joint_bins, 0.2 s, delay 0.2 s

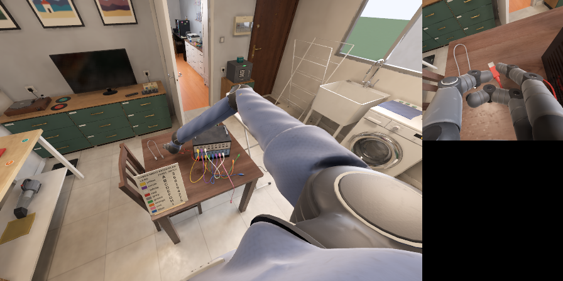R joints 81 30 -125 83 -22 -46 -110, 989 -233 888, 74 -13 -66, -37 -90 -24, 0, tips 0 -11 166, 15 15 178, -15 -25 119. Torso joints 919. Base. Camera 129 -51 1739, 61 -39 -69, -54 -84 0

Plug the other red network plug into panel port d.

129 141 134 146 129 121 116 0 128 128 128 128 128 128 128 128 128 127 128 128 128
